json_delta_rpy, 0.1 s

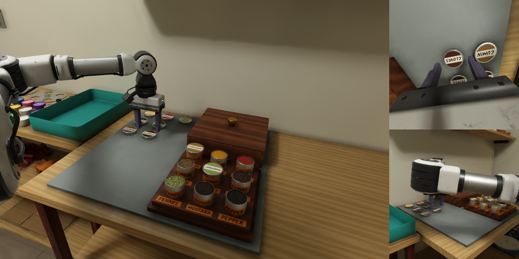R 742 7 913, 0 -1 -100, -2 100 -1, 65. Base. Camera 104 -367 1302, 84 26 -48, 32 -94 5

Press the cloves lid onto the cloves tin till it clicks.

{"arm": {"position": {"x": -0.1, "y": 0.5, "z": -0.7}}}
